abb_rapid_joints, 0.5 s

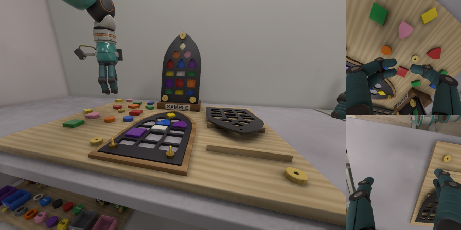R joints 134 100 -108 132 -76 78 145, 374 -300 930, 0 0 -100, 0 100 0, 126, tips 0 -75 146, 12 74 147, -12 74 147. L joints 128 57 -112 73 -61 73 51, 612 223 913, 0 0 -100, 95 30 0, 25, tips 0 22 130, 12 -21 130, -12 -20 130. Torso joints 408. Base. Camera 192 5 981, 95 5 -31, 6 -100 0
T_ROB_R: MoveAbsJ [134.2,99.6,-108.1,131.8,-76.5,77.6,144.9], vmax, fine, tool0;
T_ROB_R: g_MoveTo 126.1;
T_ROB_R: Set_thumb [0.0,-74.9,145.6];
T_ROB_R: Set_index [11.5,73.6,146.7];
T_ROB_R: Set_middle [-11.5,73.6,146.7];
T_ROB_L: MoveAbsJ [128.1,56.7,-112.2,72.8,-61.5,73.0,51.0], vmax, fine, tool0;
T_ROB_L: g_MoveTo 25.3;
T_ROB_L: Set_thumb [0.0,22.0,129.8];
T_ROB_L: Set_index [11.5,-20.5,130.3];
T_ROB_L: Set_middle [-11.5,-20.4,130.4];
Set_torso [408.4];
Set_base [0.0,0.0,0.0];

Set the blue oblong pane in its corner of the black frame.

T_ROB_R: MoveAbsJ [134.2,99.5,-108.2,131.8,-76.5,77.6,144.9], vmax, fine, tool0;
T_ROB_L: g_MoveTo 25.5;
T_ROB_L: Set_thumb [0.0,22.5,129.8];
T_ROB_L: Set_index [11.5,-20.4,130.2];
T_ROB_L: Set_middle [-11.5,-20.3,130.4];
Set_base [18.9,74.3,-7.4];
